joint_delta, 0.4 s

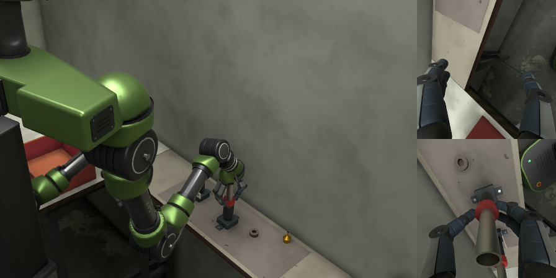R joints 0 11 102 160 78 30, 577 -259 952, -1 0 -100, -85 53 0, 32, tips 0 -25 144, 12 23 146, -12 24 146. L joints -12 -1 108 10 -113 13, 501 110 903, 52 -13 -84, -85 -4 -52, 126, tips 0 75 145, 12 -74 147, -12 -74 147. Torso joints 700. Base. Camera -566 -773 2027, 74 39 -55, 49 -87 4

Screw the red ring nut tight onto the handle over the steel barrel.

R488509487443537594485t500530487i500474490m500475490 L500500500500500500500
